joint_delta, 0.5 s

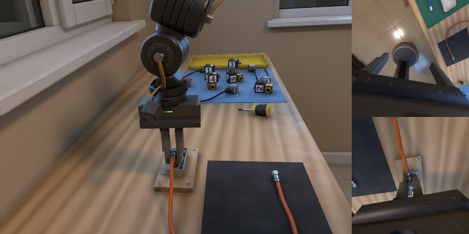R joints -64 138 22 83 -42 25 82, 545 -505 52, 0 0 -100, 75 -66 0, 12. L joints 144 -5 -126 99 -39 47 -162, 457 -4 306, 0 0 -100, 0 -100 0, 110. Torso joints 747. Camera 843 -66 370, -53 -75 -40, -80 60 -6

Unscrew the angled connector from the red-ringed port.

R517528434509565517271488 L500499500499500501500500
